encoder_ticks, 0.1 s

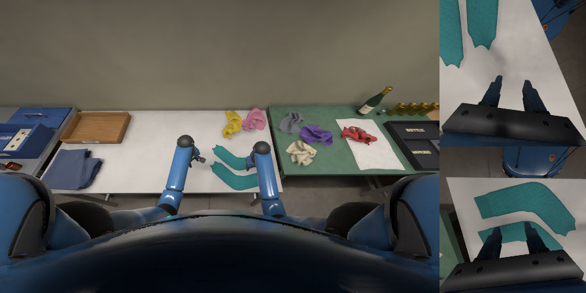R joints -4 -2 104 0 -101 -7, 421 -191 142, 0 0 -100, -20 98 0, 49. L joints -9 3 97 0 -101 55, 453 159 143, 0 0 -100, -73 69 0, 44. Torso joints 841. Base. Head 0 60. Camera 98 -2 950, 50 0 -87, 0 -100 0
2000,2021,3226,2048,899,1965,49,1950,2087,3153,2047,902,2675,44,841,0,0,2048,2049,2731

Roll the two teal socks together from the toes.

1998,2021,3226,2048,899,1966,49,1952,2087,3152,2048,903,2674,44,841,2,-38,2048,2048,2731
